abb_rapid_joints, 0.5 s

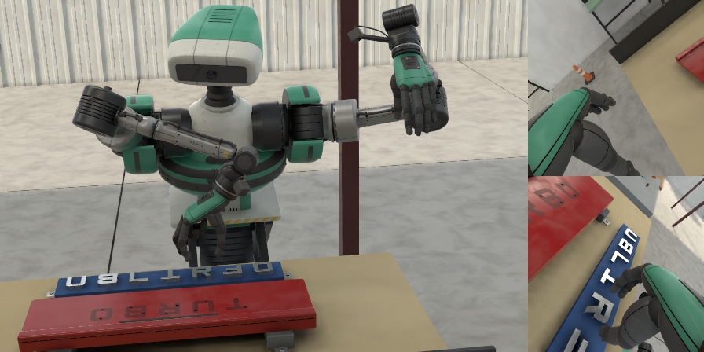R joints 131 14 -114 102 108 -106 167, 438 -71 71, 0 1 -100, -1 -100 -1, 50, tips 15 14 124, 24 79 126, 6 79 125, -10 40 66, -21 39 60. L joints 121 75 -58 104 89 -105 28, 446 362 332, 0 0 -100, -100 0 0, 96, tips 15 12 123, 21 -106 124, 4 -106 125, -13 -107 122, -28 -104 102. Torso joints 182. Base. Camera 2116 -98 811, -94 9 -32, 11 99 -4
T_ROB_R: MoveAbsJ [130.7,14.5,-113.9,101.9,107.9,-106.2,167.5], vmax, fine, tool0;
T_ROB_R: g_MoveTo 49.7;
T_ROB_R: Set_thumb [15.2,14.4,124.3];
T_ROB_R: Set_index [23.8,78.9,125.6];
T_ROB_R: Set_middle [6.4,79.4,125.4];
T_ROB_R: Set_ring [-9.8,40.3,65.7];
T_ROB_R: Set_little [-21.4,38.6,59.7];
T_ROB_L: MoveAbsJ [121.1,74.9,-58.5,103.8,89.1,-105.0,27.5], vmax, fine, tool0;
T_ROB_L: g_MoveTo 96.0;
T_ROB_L: Set_thumb [15.1,12.0,123.1];
T_ROB_L: Set_index [21.1,-105.7,124.2];
T_ROB_L: Set_middle [4.0,-106.2,125.3];
T_ROB_L: Set_ring [-12.5,-106.9,121.5];
T_ROB_L: Set_little [-28.1,-104.4,102.2];
Set_torso [182.3];
Set_base [0.0,0.0,0.0];

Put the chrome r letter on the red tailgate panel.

T_ROB_R: MoveAbsJ [130.8,13.5,-116.2,102.3,107.5,-103.6,167.4], vmax, fine, tool0;
T_ROB_R: g_MoveTo 49.5;
T_ROB_R: Set_thumb [15.2,14.9,124.3];
T_ROB_R: Set_index [23.8,79.1,125.6];
T_ROB_R: Set_middle [6.6,79.0,125.4];
T_ROB_R: Set_ring [-9.8,40.5,66.0];
T_ROB_R: Set_little [-21.4,38.4,60.3];
T_ROB_L: MoveAbsJ [121.0,74.8,-58.6,103.7,88.9,-105.1,27.6], vmax, fine, tool0;
Set_base [0.0,0.1,0.0];
